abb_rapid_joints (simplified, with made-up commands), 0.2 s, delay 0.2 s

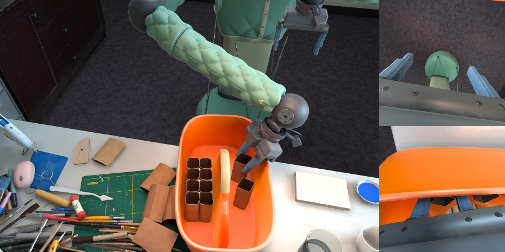R joints 96 12 -104 78 78 -97 131, 895 26 93, 18 -41 -89, 91 42 -1, 44. L joints 103 47 -83 126 107 -98 81, 580 135 287, 0 0 -100, 0 -100 0, 110. Torso joints 528. Camera 1423 -26 797, -66 -13 -74, -20 98 0
T_ROB_R: MoveAbsJ [96.5,11.8,-104.2,78.3,78.3,-96.5,130.7], v10, fine, tool0;
T_ROB_R: g_MoveTo 44.0;
T_ROB_L: MoveAbsJ [103.4,47.1,-83.3,126.2,106.7,-97.7,80.9], v10, fine, tool0;
T_ROB_L: g_MoveTo 110.0;
Set_torso [528.3];

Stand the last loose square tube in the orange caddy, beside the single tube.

T_ROB_R: MoveAbsJ [96.5,11.9,-104.2,78.6,78.0,-96.3,131.0], v10, fine, tool0;
T_ROB_R: g_MoveTo 65.0;
